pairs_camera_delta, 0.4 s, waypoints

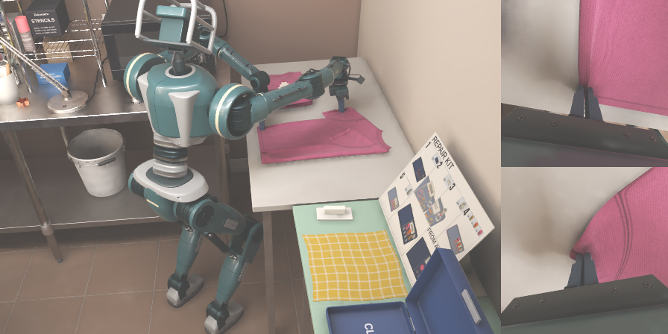R 383 -245 2196, 15 79 60, 6 60 -80, 3. L 46 -165 2122, 5 79 61, 5 60 -80, 5. Base. Camera 1973, -5 -79 -61

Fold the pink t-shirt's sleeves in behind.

R: position x=+1 y=+5 z=-2 rotation rx=-0.5 ry=+0.1 rz=-0.1 grip=+3 | L: position x=+0 y=+4 z=-2 rotation rx=-0.1 ry=-0.1 rz=+0.1 grip=+1 | base forward=+0 left=+0 turn_left=+0.0
